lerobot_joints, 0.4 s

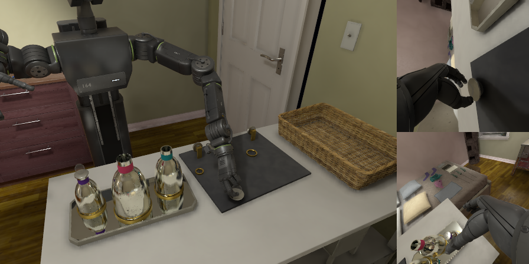R joints 152 81 -120 137 -100 80 -38, 443 -267 376, 55 57 -61, 44 -82 -37, 81, tips 13 -10 103, 18 89 104, 3 90 105, -11 90 102, -24 88 86. L joints 80 34 -107 59 58 -20 -8, 728 259 48, 47 40 -79, -65 76 0, 30, tips 13 -18 105, 20 -62 105, 5 -61 105, -8 -34 54, -18 -33 49. Torso joints 707. Base. Camera 1203 -150 673, -73 41 -55, 49 87 0
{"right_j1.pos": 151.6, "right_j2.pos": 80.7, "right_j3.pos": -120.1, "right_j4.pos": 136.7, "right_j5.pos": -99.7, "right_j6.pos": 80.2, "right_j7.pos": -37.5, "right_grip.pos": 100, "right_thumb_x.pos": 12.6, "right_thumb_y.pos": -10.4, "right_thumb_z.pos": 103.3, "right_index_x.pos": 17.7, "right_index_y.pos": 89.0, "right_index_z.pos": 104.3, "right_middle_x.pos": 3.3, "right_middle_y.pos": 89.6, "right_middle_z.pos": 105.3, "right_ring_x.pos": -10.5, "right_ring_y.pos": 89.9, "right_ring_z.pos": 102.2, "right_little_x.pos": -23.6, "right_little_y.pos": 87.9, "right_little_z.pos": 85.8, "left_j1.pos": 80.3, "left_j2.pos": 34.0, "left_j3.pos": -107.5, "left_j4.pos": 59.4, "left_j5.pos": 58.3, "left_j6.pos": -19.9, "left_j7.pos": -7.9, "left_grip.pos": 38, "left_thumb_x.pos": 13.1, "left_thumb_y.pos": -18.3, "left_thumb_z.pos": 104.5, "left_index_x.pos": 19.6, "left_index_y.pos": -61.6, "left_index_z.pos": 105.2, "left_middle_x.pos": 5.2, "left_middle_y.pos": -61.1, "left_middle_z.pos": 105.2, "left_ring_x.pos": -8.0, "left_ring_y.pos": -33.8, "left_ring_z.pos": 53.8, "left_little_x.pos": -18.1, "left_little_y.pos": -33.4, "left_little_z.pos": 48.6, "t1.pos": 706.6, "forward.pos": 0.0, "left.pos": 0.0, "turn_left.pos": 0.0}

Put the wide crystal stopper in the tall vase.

{"right_j1.pos": 151.6, "right_j2.pos": 80.8, "right_j3.pos": -120.1, "right_j4.pos": 136.7, "right_j5.pos": -99.7, "right_j6.pos": 80.2, "right_j7.pos": -37.5, "right_grip.pos": 100, "right_thumb_x.pos": 12.5, "right_thumb_y.pos": -10.3, "right_thumb_z.pos": 103.3, "right_index_x.pos": 17.8, "right_index_y.pos": 89.0, "right_index_z.pos": 104.3, "right_middle_x.pos": 3.3, "right_middle_y.pos": 89.6, "right_middle_z.pos": 105.3, "right_ring_x.pos": -10.6, "right_ring_y.pos": 89.9, "right_ring_z.pos": 102.2, "right_little_x.pos": -23.6, "right_little_y.pos": 87.8, "right_little_z.pos": 85.8, "left_j1.pos": 82.3, "left_j2.pos": 35.4, "left_j3.pos": -107.3, "left_j4.pos": 62.0, "left_j5.pos": 59.2, "left_j6.pos": -21.8, "left_j7.pos": -8.4, "left_grip.pos": 18, "left_thumb_x.pos": 14.1, "left_thumb_y.pos": -33.3, "left_thumb_z.pos": 100.6, "left_index_x.pos": 18.6, "left_index_y.pos": -52.6, "left_index_z.pos": 103.2, "left_middle_x.pos": 5.2, "left_middle_y.pos": -52.1, "left_middle_z.pos": 102.2, "left_ring_x.pos": -8.0, "left_ring_y.pos": -33.8, "left_ring_z.pos": 51.0, "left_little_x.pos": -17.5, "left_little_y.pos": -33.4, "left_little_z.pos": 45.6, "t1.pos": 706.6, "forward.pos": 0.1, "left.pos": 0.0, "turn_left.pos": 0.0}
